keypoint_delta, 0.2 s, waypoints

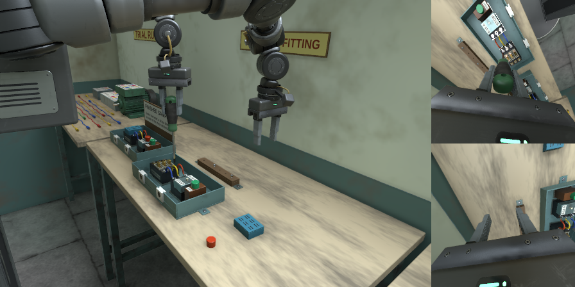R 150 290 787, 0 100 0, -81 0 -59, 54. L -123 219 818, 1 100 0, -98 1 21, 34. Camera 1272, 1 36 93, 100 -2 0

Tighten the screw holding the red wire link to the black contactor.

R500500500 L500500500534500482467501519
